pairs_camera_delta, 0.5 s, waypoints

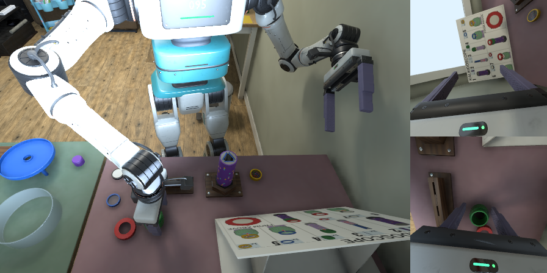R -130 232 607, -3 65 76, -7 76 -65, 76. L 358 -47 536, -18 94 -29, -2 30 96, 128. Base. Camera 1386, 3 -65 -76

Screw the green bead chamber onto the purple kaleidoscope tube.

R: position x=-21 y=+2 z=-3 grip=-5 | L: position x=+0 y=+0 z=+0
